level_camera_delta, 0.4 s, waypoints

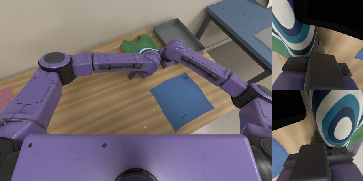R 134 633 460, -17 92 34, -41 -38 83, 2. L 24 635 398, -17 93 34, 41 38 -83, 2. Base. Head 0 66. Camera 653, 0 91 41, 100 0 0

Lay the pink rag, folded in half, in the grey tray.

R518492464499500500528 L517492464500500500528 B500500500 E500499
